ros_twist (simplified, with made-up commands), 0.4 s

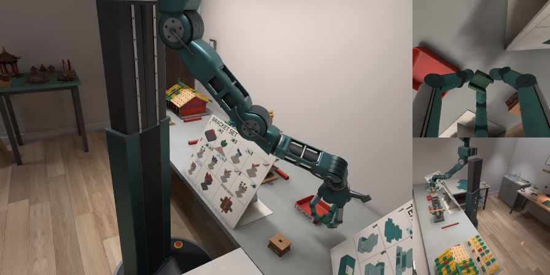R 577 174 82, 0 0 -100, -31 -95 0, 31, tips 0 -23 152, 21 12 153, -22 13 152. Base. Camera 591 -654 729, -47 76 -45, 83 55 5

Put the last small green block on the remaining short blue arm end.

twist: {linear: {x: -0.084, y: 0.165, z: 0.105}, angular: {x: 0.00, y: 0.00, z: 0.39}}
gripper: {position: 0.017}
thumb: {thumb_x: 0.000, thumb_y: 0.000, thumb_z: 0.000}
index: {index_x: 0.000, index_y: 0.000, index_z: 0.000}
middle: {middle_x: 0.000, middle_y: 0.000, middle_z: 0.000}
cmd_vel: {linear: {x: 0.000, y: 0.000}, angular: {z: 0.000}}
